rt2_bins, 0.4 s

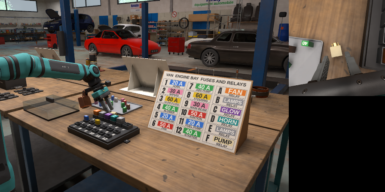R 637 -9 44, 19 -43 -88, -92 -39 0, 40. Base. Camera -164 -961 483, 72 63 -28, 65 -76 -1

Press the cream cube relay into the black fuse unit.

0 131 122 116 128 129 127 162 128 128 128
